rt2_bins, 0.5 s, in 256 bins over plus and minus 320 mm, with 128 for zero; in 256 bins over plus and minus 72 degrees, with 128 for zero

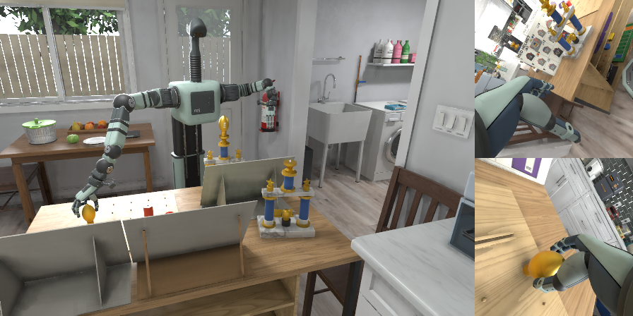R 379 -677 854, -2 0 -100, 10 -100 0, 57, tips 13 5 105, 19 76 106, 5 73 105, -8 34 55. L 218 400 1048, 0 1 -100, -77 64 0, 81, tips 13 10 103, 18 -89 104, 3 -90 105, -11 -90 102. Base. Camera 1659 -769 1507, -79 51 -34, 54 84 1

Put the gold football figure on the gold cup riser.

0 128 128 127 128 128 128 95 128 127 128 128 126 128 128 125 128 128 128 128 128 128 128 128 128 128 0 128 128 128 128 128 128 128 128 128 128 128 128 128 128 128
